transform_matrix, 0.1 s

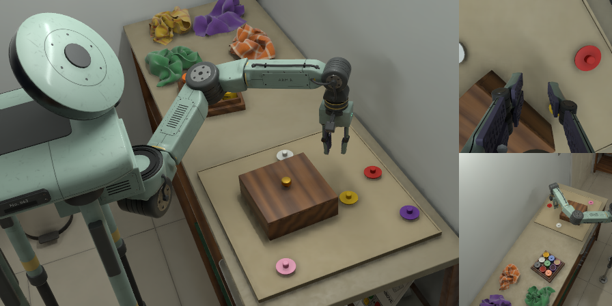R 781 54 120, -1 0 -100, 78 -62 -1, 33. Base. Camera 197 -1160 1290, 17 74 -65, 94 -31 -12
matrix: 0.625 0.781 -0.010 0.781 0.781 -0.625 0.000 0.054 -0.006 -0.008 -1.000 0.120; gripper: 0.033
base: 0.000 0.000 0.000

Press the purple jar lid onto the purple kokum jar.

matrix: 0.625 0.781 -0.004 0.804 0.781 -0.625 -0.001 0.003 -0.003 -0.002 -1.000 0.117
